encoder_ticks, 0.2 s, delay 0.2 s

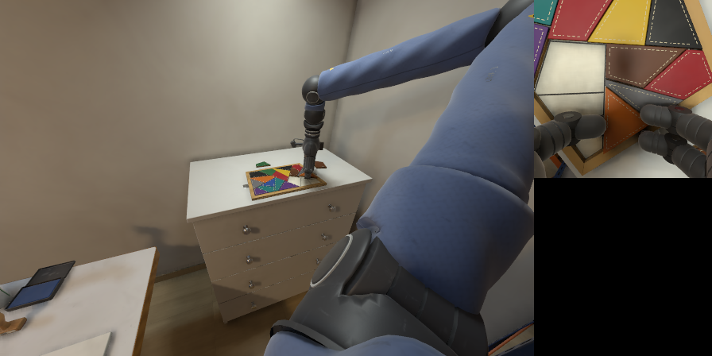R joints 20 126 -32 117 -68 25 171, 406 -743 19, -2 -2 -100, 42 -91 1, 34, tips 0 -29 158, 15 27 160, -15 28 160. Torso joints 545. Base. Head -51 32. Camera 108 -78 433, 54 -66 -53, -78 -63 0
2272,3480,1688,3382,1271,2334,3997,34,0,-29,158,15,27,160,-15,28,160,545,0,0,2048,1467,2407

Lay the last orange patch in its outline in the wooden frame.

2272,3480,1688,3382,1271,2334,3997,42,0,-33,158,15,30,160,-15,31,160,545,0,0,2048,1468,2407
